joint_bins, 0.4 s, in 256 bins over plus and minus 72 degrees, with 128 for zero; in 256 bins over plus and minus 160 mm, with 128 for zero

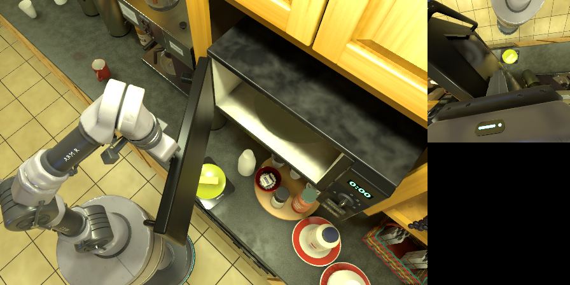R joints 21 -3 66 -127 -143 -153, 319 -122 725, 9 -8 -99, -11 99 -9, 0. Torso joints 375. Camera 228 -405 1418, 26 31 -92, 68 -73 -5

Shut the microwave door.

142 137 118 121 139 122 0 128
